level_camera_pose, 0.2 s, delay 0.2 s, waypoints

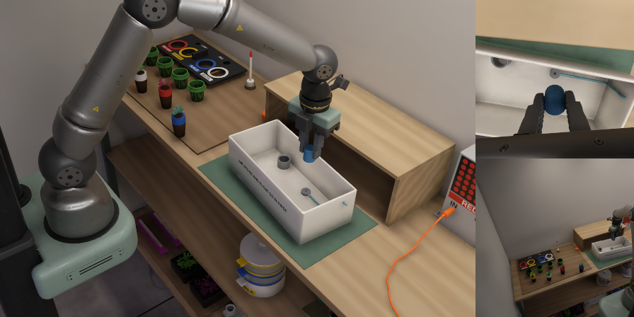R 169 781 995, 0 100 -1, 73 -1 -69, 26. Base. Camera 921, 0 63 78, 100 0 0
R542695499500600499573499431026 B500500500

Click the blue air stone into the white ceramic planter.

R542698499500600499573499431000
